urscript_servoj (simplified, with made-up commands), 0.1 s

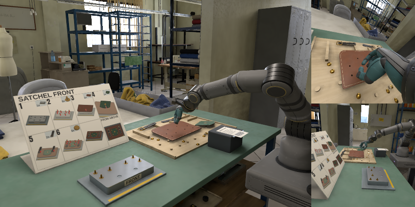R joints -88 45 -77 106 23 27 64, 541 171 90, 30 22 -93, 72 -69 7, 2, tips 15 29 90, 16 50 91, 5 37 62. Torso joints 497. Base. Camera -171 975 450, 70 -67 -24, -69 -72 -1
servoj([-1.5375, 0.7861, -1.3422, 1.8438, 0.4029, 0.4749, 1.1106])
rq_move(248)
set_thumb([0.015, 0.029, 0.090])
set_index([0.016, 0.050, 0.091])
set_middle([0.005, 0.037, 0.062])
set_torso([0.497])
set_base([0.000, 0.000, 0.0000])

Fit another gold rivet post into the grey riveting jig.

servoj([-1.3110, 0.7252, -1.2420, 1.8018, 0.4124, 0.4046, 0.9922])
set_thumb([0.015, 0.028, 0.090])
set_base([0.000, 0.000, -0.0001])
